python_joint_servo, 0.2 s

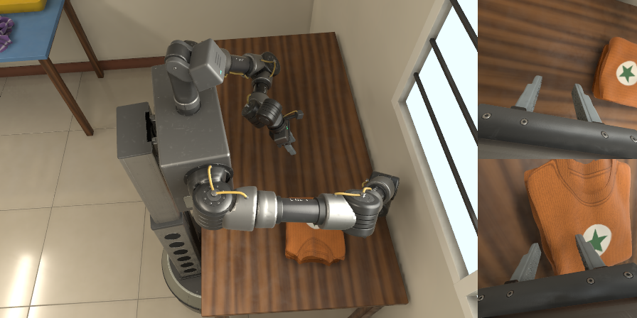R joints 83 14 -124 63 -67 30 61, 505 -216 81, -41 5 -91, -89 20 42, 58. L joints 53 25 -105 138 68 -109 -149, 393 98 187, 42 -16 -89, -22 -97 7, 50. Torso joints 835. Base. Camera 95 -693 1427, 6 53 -85, 98 -18 -4
right.servo_j([1.441, 0.244, -2.172, 1.093, -1.178, 0.529, 1.070])
right.gripper.move(0.058)
left.servo_j([0.916, 0.441, -1.829, 2.405, 1.188, -1.907, -2.603])
left.gripper.move(0.050)
torso.move(0.835)
base.move(0.000, 0.000, 0.000)

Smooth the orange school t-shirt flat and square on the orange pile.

right.servo_j([1.418, 0.212, -2.197, 1.023, -1.176, 0.563, 1.039])
